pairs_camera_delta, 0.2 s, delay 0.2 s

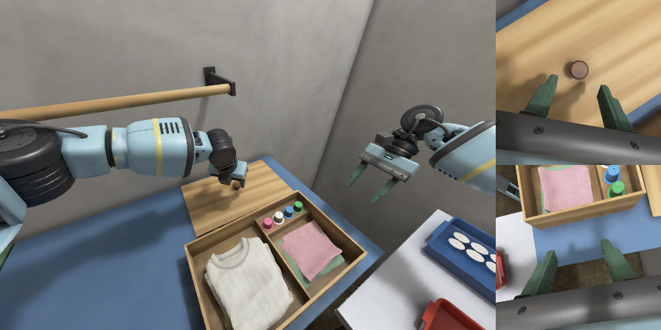R 317 72 460, -47 83 31, -50 -54 68, 60. L -50 62 589, 10 51 86, 96 17 -22, 55. Base. Head 0 38. Camera 482, 0 -79 -61

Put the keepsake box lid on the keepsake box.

R: position x=+4 y=+1 z=-1 rotation rx=-0.2 ry=-0.2 rz=+0.1 | L: position x=-2 y=+1 z=+9 rotation rx=+0.0 ry=-1.2 rz=-0.9 | head pan=+0.0 tilt=+0.1
